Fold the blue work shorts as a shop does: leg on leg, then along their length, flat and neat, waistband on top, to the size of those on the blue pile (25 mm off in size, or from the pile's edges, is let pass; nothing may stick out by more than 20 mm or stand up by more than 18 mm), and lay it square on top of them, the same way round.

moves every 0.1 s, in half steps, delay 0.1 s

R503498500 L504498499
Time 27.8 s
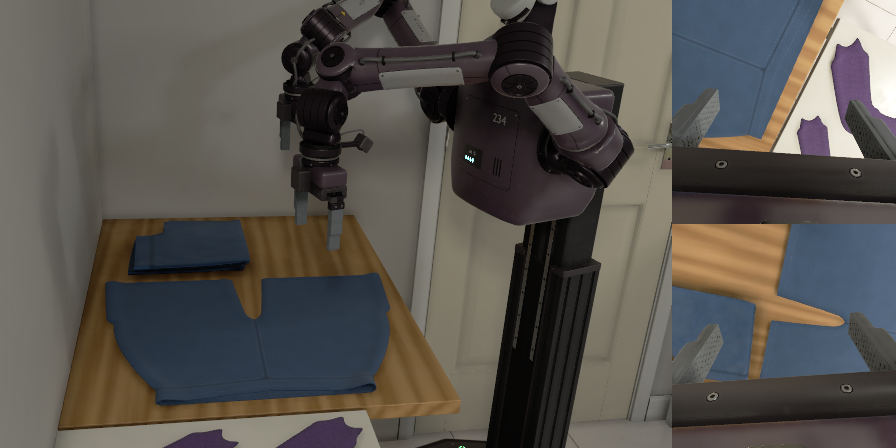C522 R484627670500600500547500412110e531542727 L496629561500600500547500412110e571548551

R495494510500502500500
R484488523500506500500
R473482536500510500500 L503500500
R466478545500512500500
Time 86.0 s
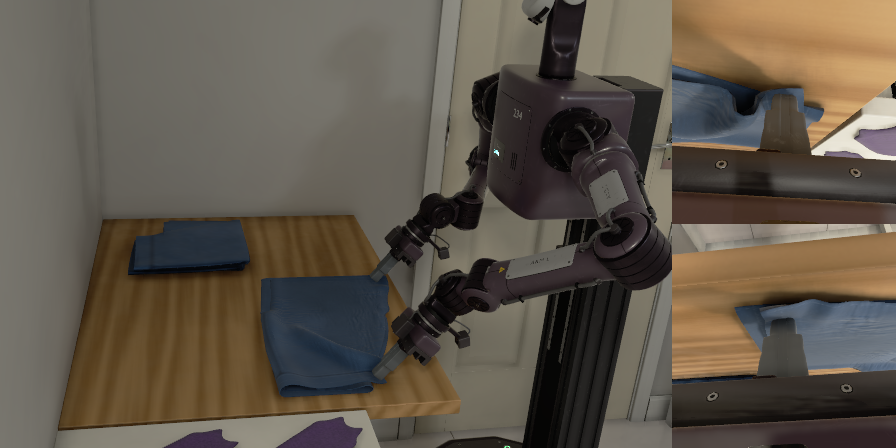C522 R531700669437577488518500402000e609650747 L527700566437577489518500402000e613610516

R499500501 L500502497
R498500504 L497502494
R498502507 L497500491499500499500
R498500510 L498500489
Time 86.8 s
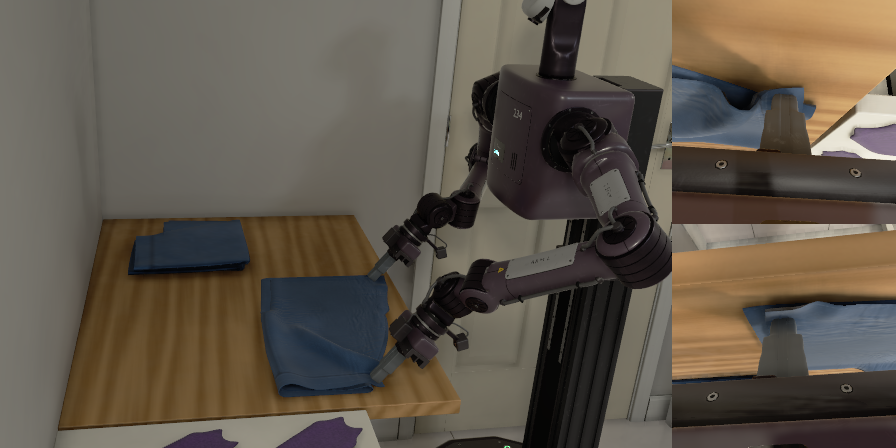C522 R530700671437577488518499402000e609648750 L526700563437577489518500402000e614609516

R497502508 L498498489
R497502508 L496500490
R498502510 L496500490
R500504511 L497498491
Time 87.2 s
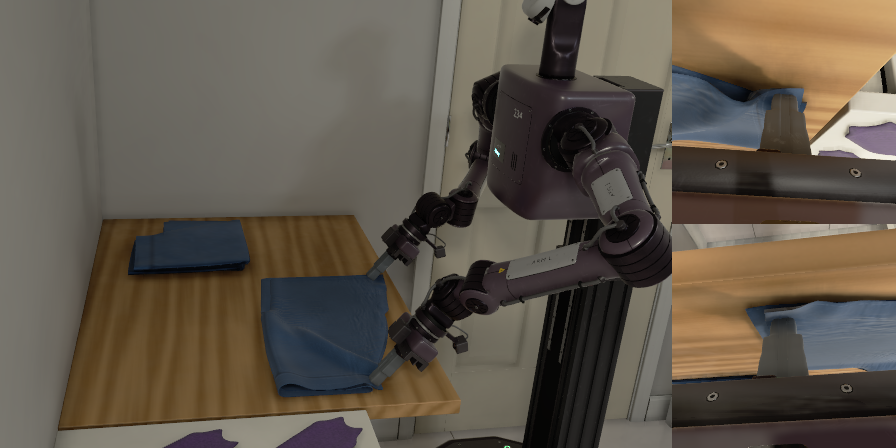C522 R529700672437577488518499402000e609646752 L525700560437577489518500402000e615608515

L499498493
hold
hold
hold
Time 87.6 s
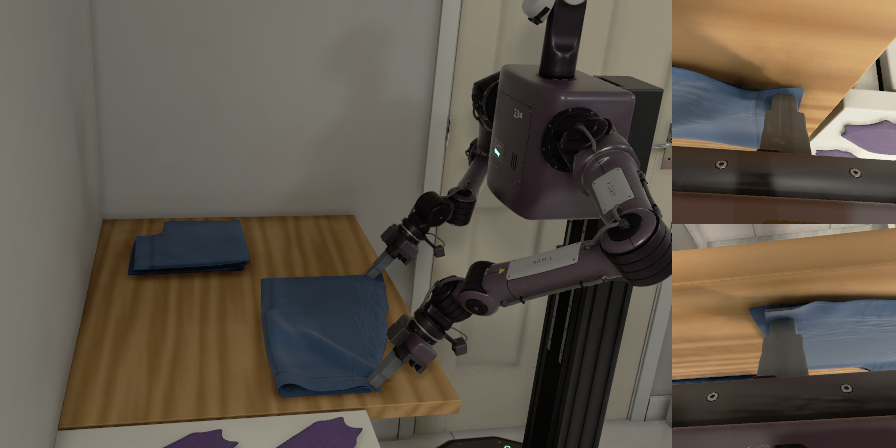C522 R529700673437577488518499402000e609646752 L525700559437577489518500402000e615608515

R501500504 L503496503
R505488506 L506484503
R508474506 L507472502
R508462503 L507462502
R508460503500500500540 L507460504500500500540
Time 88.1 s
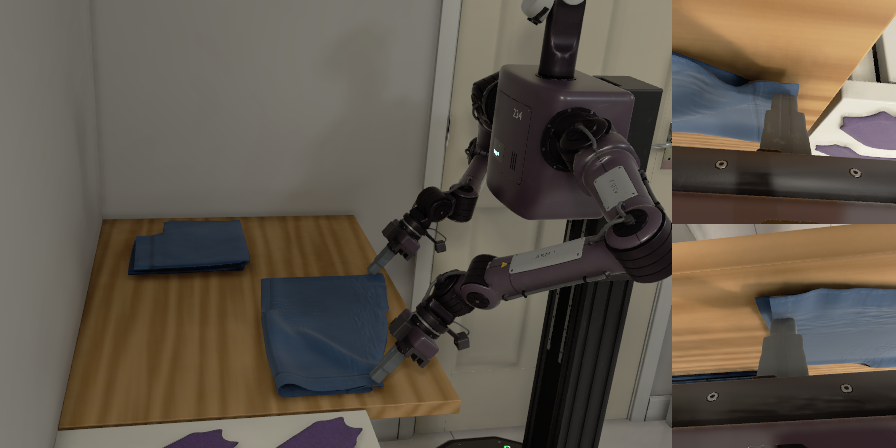C522 R530695674437577488518499402000e609645753 L526695559437577489518500402000e618605515

R507464502500500500540 L508464503500500500540
R506472500500498500540 L506468503500502500540
R503478497500496500540 L503474503499510499540
R500484497500492500540 L500478506497516494540
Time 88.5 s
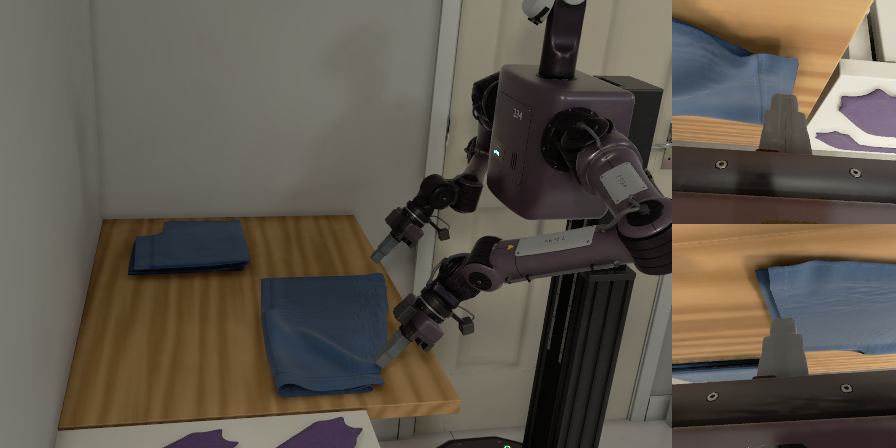C522 R531689673438577487519499402012e608644754 L527688560437577490514499401013e621602514

R502486496500488500534 L498478507496520493533
R503488494501488499500 L497478508497522494500
R500488492501488499500 L497480508499522493500
R500486489500488500500 L494480508497522491500
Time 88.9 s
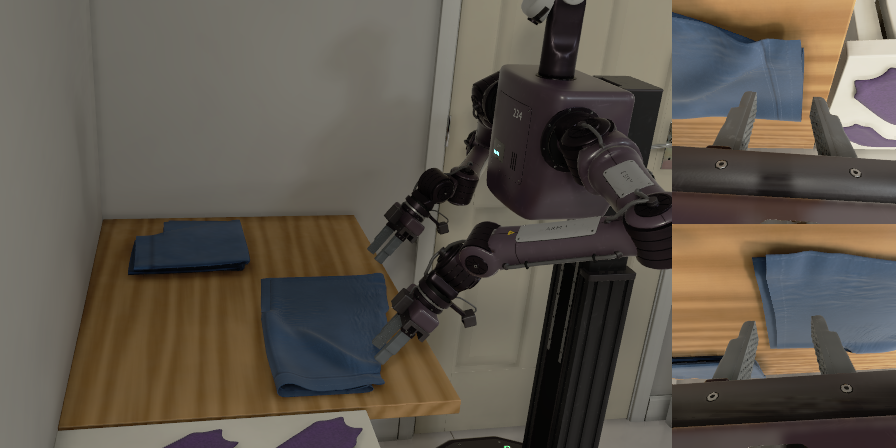C522 R531686672439578483527500404046e608641757 L526684561440580498501497400046e621600514

R501488480499486499500e571526459 L494482508496520493500
R498490480499488499500e630556401 L494486508497516494500
R499494499501492499500e636546379 L494486508497516494500
R496494501501490501500e557516444 L491484511497520494500
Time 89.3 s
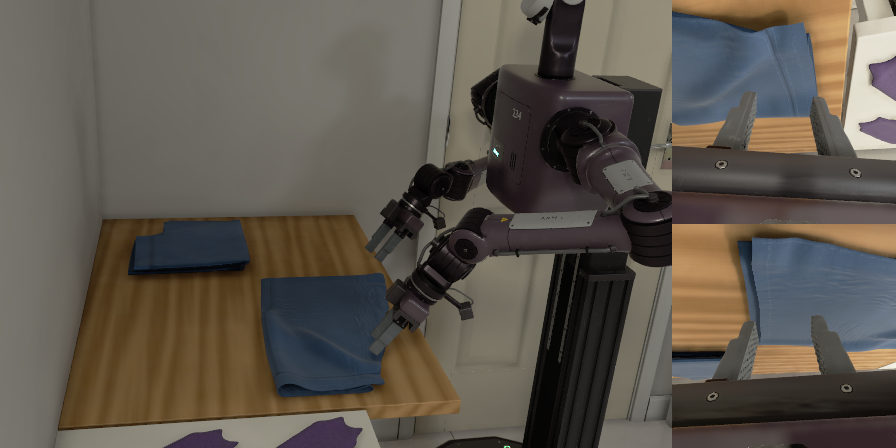C522 R530684669442578478535499406046e623646747 L524681563445583504486495401046e620600514

R494496497501488499500e481502515 L487484515497524491500
R493494496501486499500e479514498 L481484521497526491500
R495494494500486497500e513534441 L479484522496526493500
R498492486500486497500e522546403 L484482518495526491500
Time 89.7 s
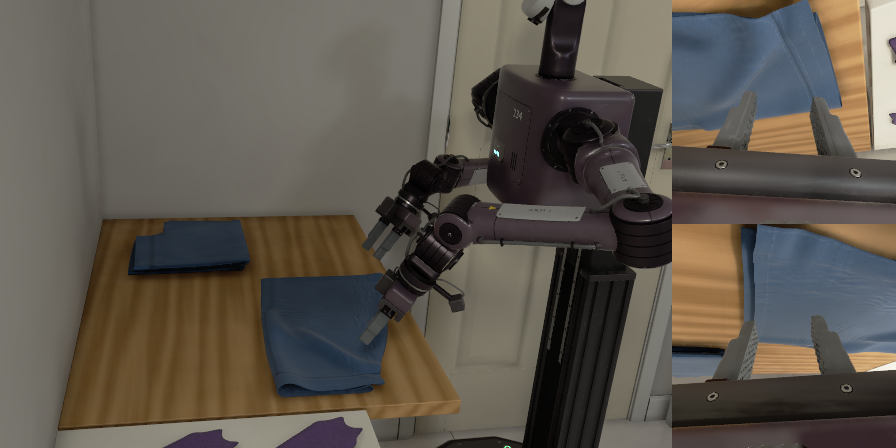C522 R528683669445579474544501410046e628649741 L521678566451586512468495406046e615601514

R499492484503484497500e514550386 L485482516496526490500
R496494484501484499500e498550374 L485486519497528491500
R496496484500484497500e478546373 L481488521497528491500
R496496481500482497500e447540407 L478488523496528490500
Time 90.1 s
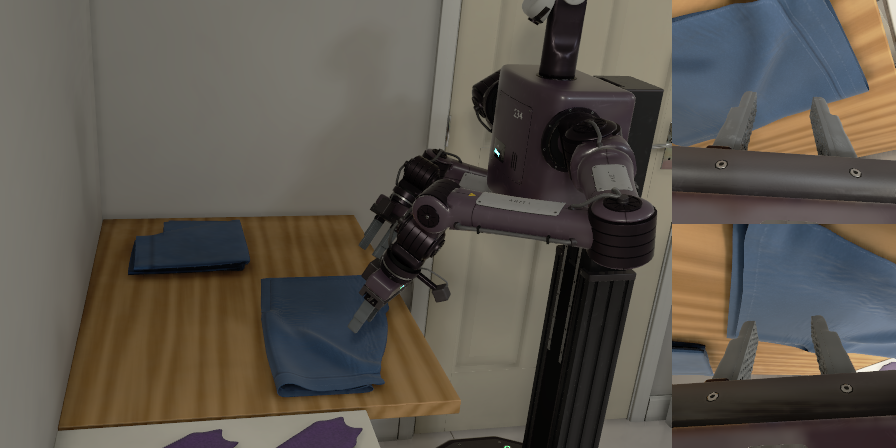C522 R527681665449580468553501415046e631659718 L517675570460590519448495414046e607602515

R494494484501482499500e418534464 L481488523495528491500
R489488485501486501500e402520556 L485490522496524493500
R492488486500488503500e395494636 L489492518497518494500
R504500496502488496500e391464664 L492492515497518494500
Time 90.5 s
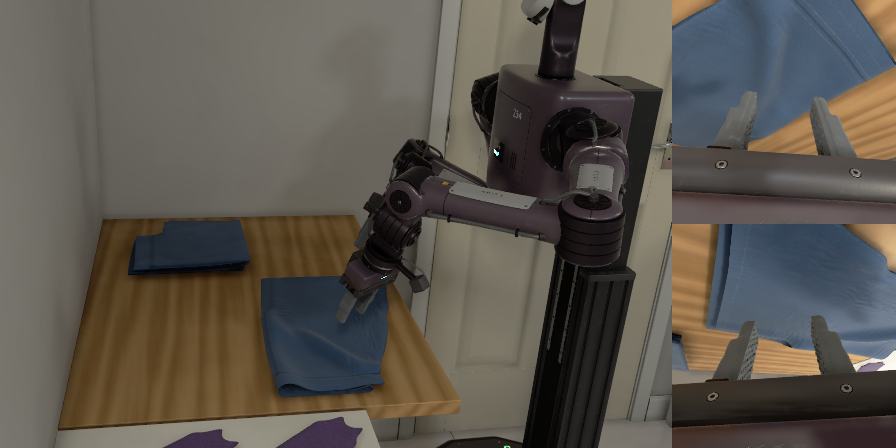C522 R525679661452580463562501422046e616665712 L513673574470593523433497426046e596602518

R510506502503488494500e405456621 L490492515496522493500
R504500496502486496500e427470560 L487490518496526493500
R501490483502486496500e414472539 L485492519496528493500
R502488485506488495500e385448550 L485492519493528496500e451482521
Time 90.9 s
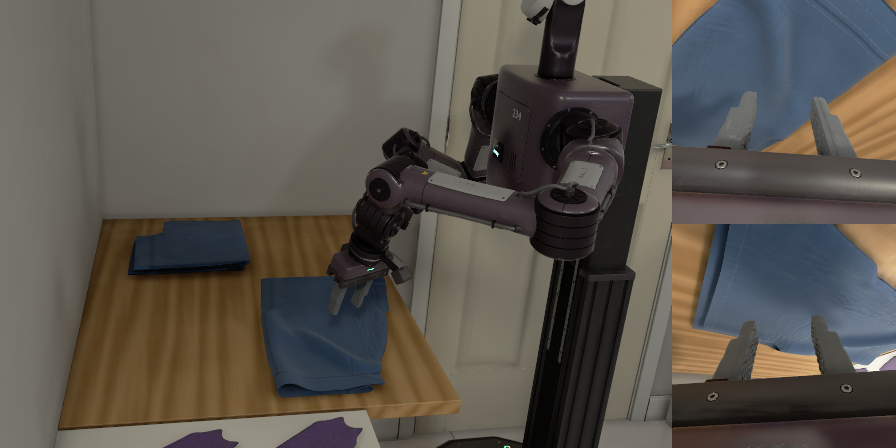C522 R525678659459582460570500429046e592657740 L510671578481595525419499442046e585602522

R502490487509492492500e369428550 L487494518492530497500e454472521
R503492494509496489500e370412539 L487492518492530500500e460470521
R503492494509498489500e383408524 L488492519492530500500e461470523
R504492496512498489500e394408509 L488492519492530500500e461468525
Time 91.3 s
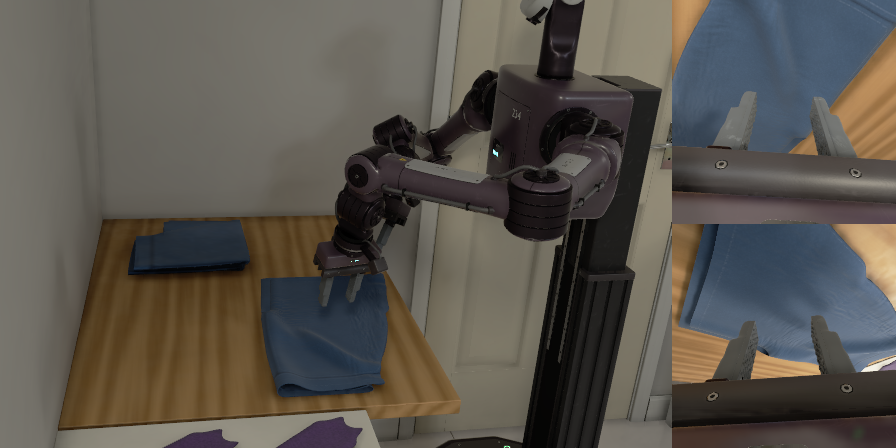C522 R525677657466587465573500431046e565639749 L506670582487597523408497462046e577595527

R503488494512498489500e404410494 L487492518493530501500e462466527
R500488494510498490500e420416484 L487492518493528501500e462468527
R500490492510498490500e431426479 L487492518493528501500e463468531
R503490492510498490500e442432472 L487492518492528500500e465472533
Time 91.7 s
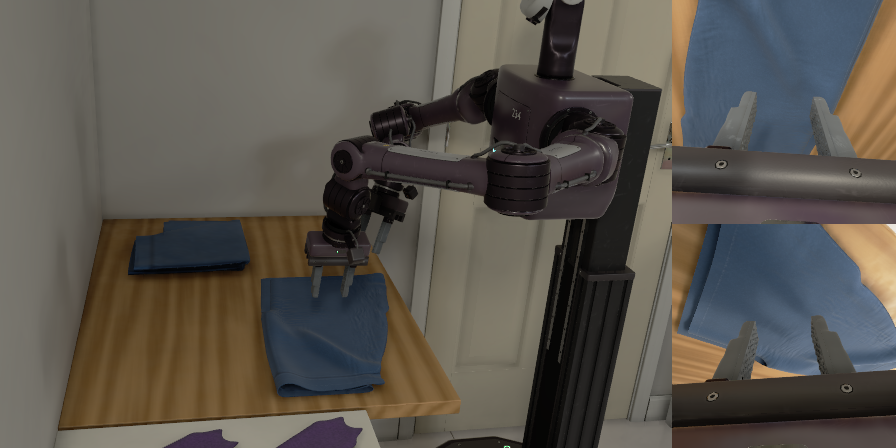C522 R525675656474592472573500432046e547621747 L503668586492598520401495484046e569588533

R503488492512498492500e450440470 L487494518492528500500e466482534
R503488492512498492500e457446469 L488494519493528501500e469482537
R503490492509498492500e464452470 L489496518493528501500e469474534
R503490492509498492500e470454471 L487494518493528501500e472474537
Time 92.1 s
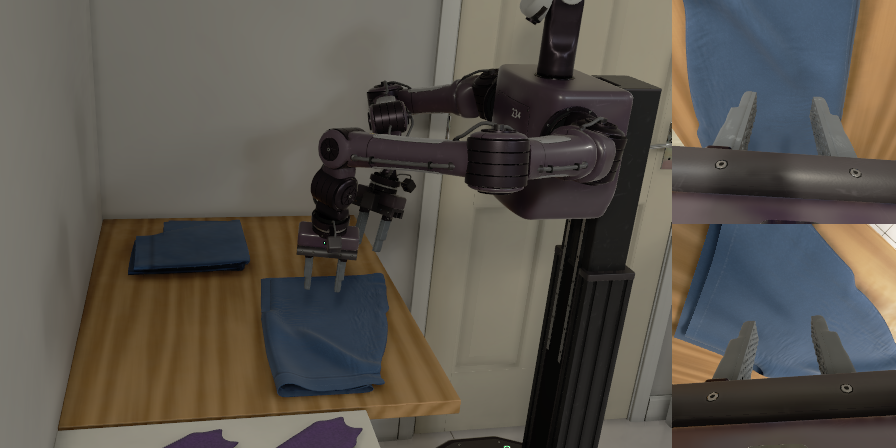C522 R525673654480596479574501433046e537608741 L500667590496599515400495506046e563583540

R503488492509498492500e473456468 L488494519493526501500
R503488492509498492500e477464469 L489494518493524501500
R506490492509498492500e480466470 L488496517493524501500
R506490492510498493500e480464467 L488496517494524500500
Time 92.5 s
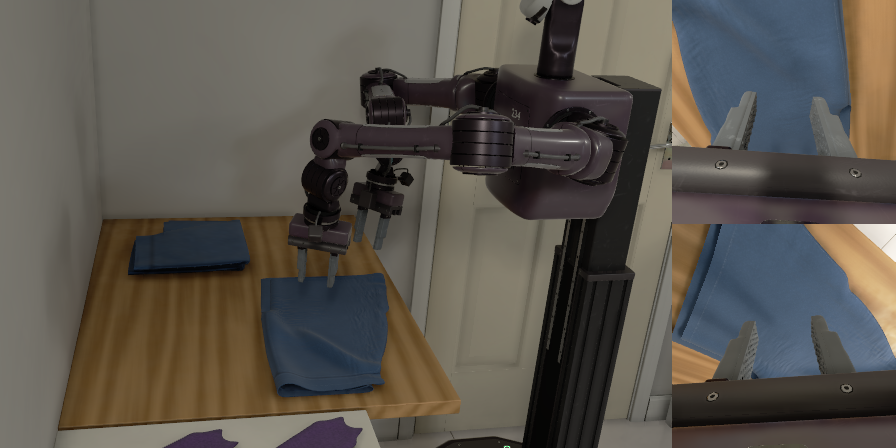C522 R525671653486598485575501434046e533601736 L497666594497599511403495523046e559580545

R504490493510498493500e483472467 L491496517494524500500
R504490493507498493500e488474473 L491496517494522500500e480478540
R504492493507498493500e490474474 L491498517494522500500e481478542
R504492493507498493500e488478476 L491498514493520501500
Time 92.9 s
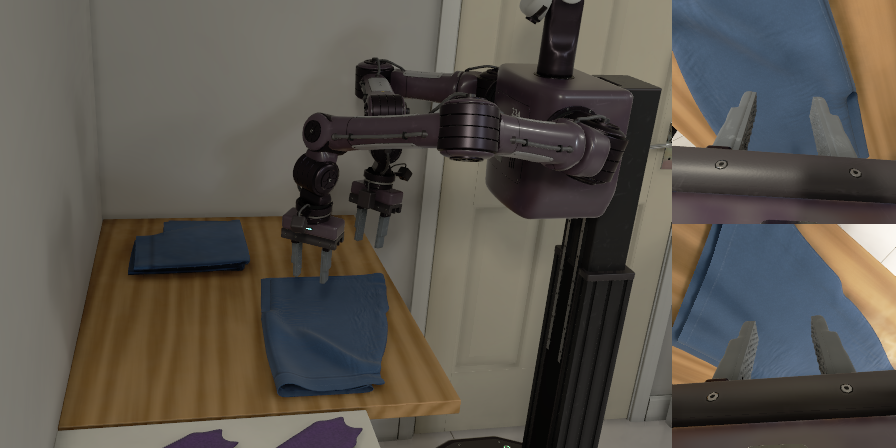C522 R526669651491599491576501435046e529594730 L494666597499600507409497541046e555576553

R504490493507498493500e491476473 L491496514494520503500
R504490493506498495500e494476473 L491498514496518501500
R504492496506500495500e495480480 L494498514496518498500
R504492496506500495500e495484477 L495496513494516500500
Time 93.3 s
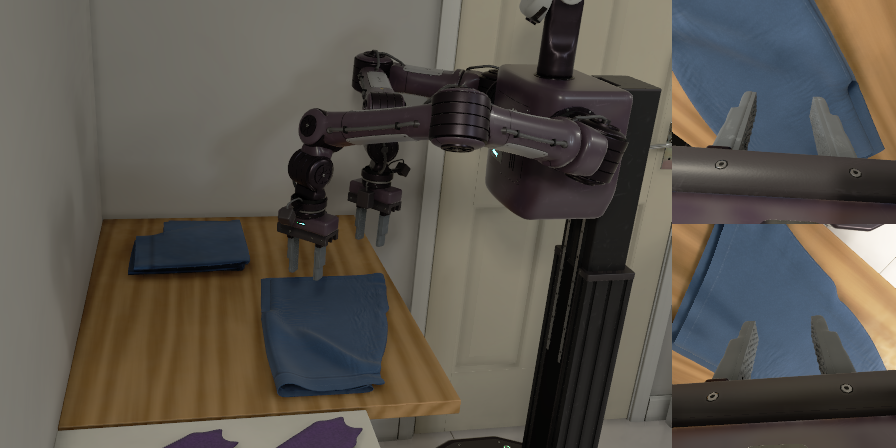C522 R526668649497600496577500436046e527589724 L492666601500600503416498554046e553574559

R504492496504498496500e497484479 L495498513496516501500
R506494495504498496500e497484479 L494498511497514500500
R504494496e498490486 L497498506497508500500
R503498497501500499500e499494490
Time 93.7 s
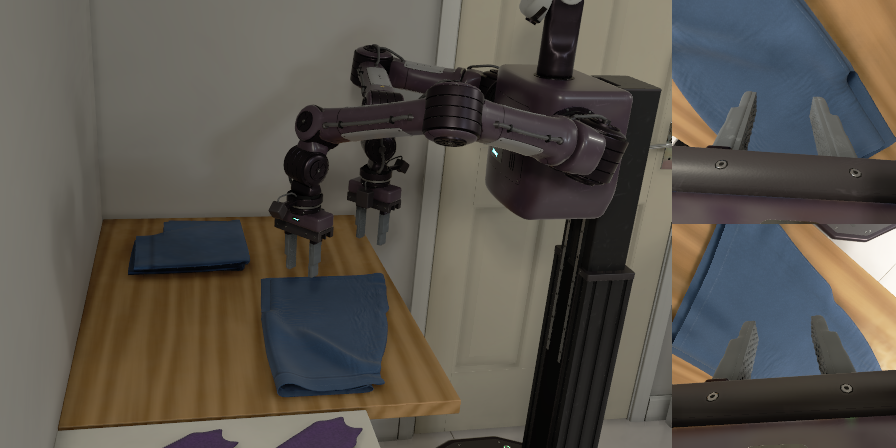C522 R527666648500600500577500437046e526584720 L490666603500600500422500563046e550573565

Re500496494
hold
L503498500
hold
hold
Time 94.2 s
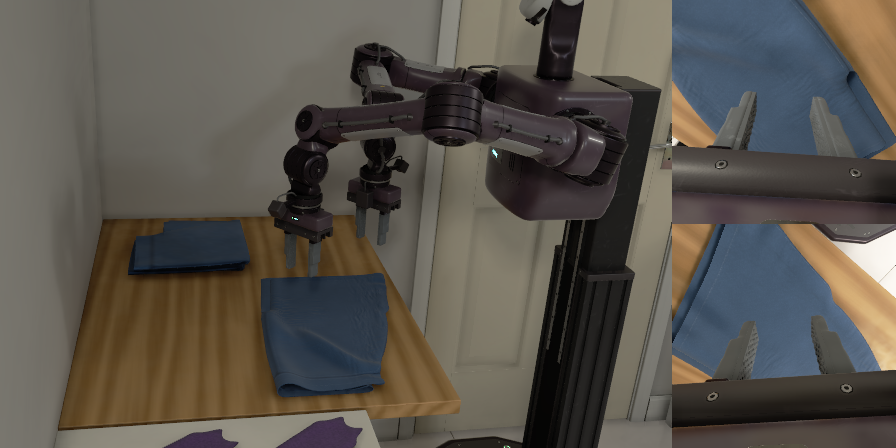C522 R527666648500600500577500437046e527584719 L490666603500600499422500563046e551573565

L504500499
hold
hold
hold
B501502496
